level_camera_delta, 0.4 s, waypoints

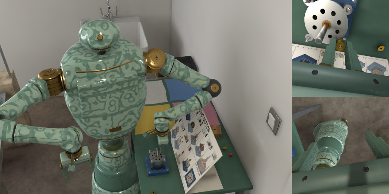R -304 1060 806, 1 100 1, -94 1 -33, 98. L 54 1229 1075, 0 100 1, -12 -1 99, 19. Base. Camera 1335, -2 63 77, 100 2 0

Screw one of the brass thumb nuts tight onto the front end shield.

R500500500 L500500500500531500497 B500500500
